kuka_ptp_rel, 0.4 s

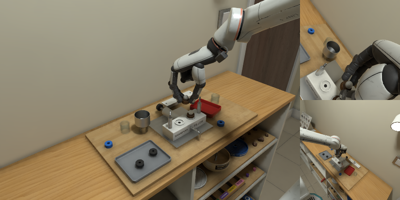R joints 11 -5 122 26 42 -73, 562 3 157, 2 0 -100, 90 43 2, 19, tips 21 46 177, 34 86 178, 9 86 177, -15 61 80, -31 60 72. Torso joints 504. Base. Camera 63 507 577, 70 -49 -52, -59 -81 -4

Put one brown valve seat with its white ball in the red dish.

PTP_REL {A1 8.31, A2 3.69, A3 -5.40, A4 0.55, A5 7.17, A6 -10.30}
GRIP(3.9)
